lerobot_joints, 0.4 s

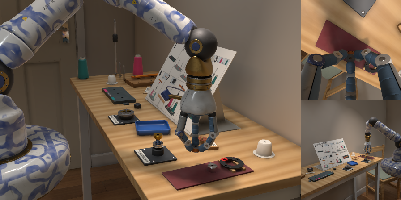R joints -26 49 -59 101 49 59 -53, 517 -121 77, 0 0 -100, 100 3 0, 16, tips 0 -16 146, 13 7 146, -14 8 146. Torso joints 525. Base. Camera 81 -797 445, 40 87 -30, 91 -41 1
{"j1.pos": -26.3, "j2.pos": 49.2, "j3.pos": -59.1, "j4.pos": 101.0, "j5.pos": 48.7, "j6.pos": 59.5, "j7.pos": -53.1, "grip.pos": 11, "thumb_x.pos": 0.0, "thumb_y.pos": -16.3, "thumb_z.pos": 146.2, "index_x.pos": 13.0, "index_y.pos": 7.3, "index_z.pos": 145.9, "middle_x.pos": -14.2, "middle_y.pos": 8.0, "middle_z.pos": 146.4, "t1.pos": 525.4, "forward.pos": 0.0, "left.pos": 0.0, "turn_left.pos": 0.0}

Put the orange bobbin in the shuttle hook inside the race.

{"j1.pos": -40.0, "j2.pos": 46.4, "j3.pos": -63.1, "j4.pos": 101.1, "j5.pos": 46.2, "j6.pos": 63.4, "j7.pos": -42.9, "grip.pos": 0, "thumb_x.pos": 0.0, "thumb_y.pos": -12.4, "thumb_z.pos": 144.5, "index_x.pos": 7.6, "index_y.pos": 4.9, "index_z.pos": 143.1, "middle_x.pos": -8.4, "middle_y.pos": 4.5, "middle_z.pos": 143.3, "t1.pos": 526.3, "forward.pos": 0.0, "left.pos": -0.1, "turn_left.pos": 0.0}
